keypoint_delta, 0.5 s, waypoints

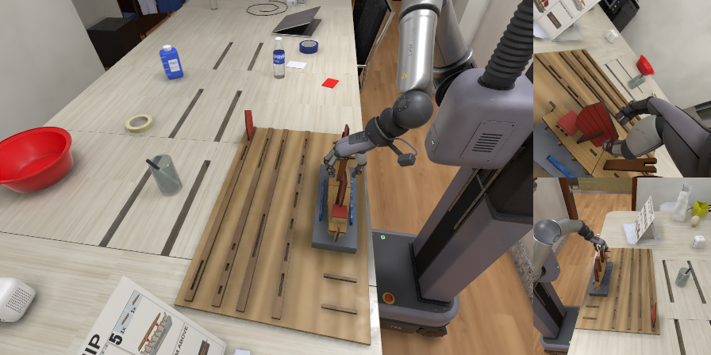R 159 490 470, -2 100 1, -98 -2 20, 37, tips 13 15 105, 20 64 105, 6 64 105, -8 34 55. Base. Camera 711, -4 73 69, 100 5 0

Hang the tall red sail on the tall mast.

R397509683506500497497501499t500498500i500502500m500501500r500500500 B500500500
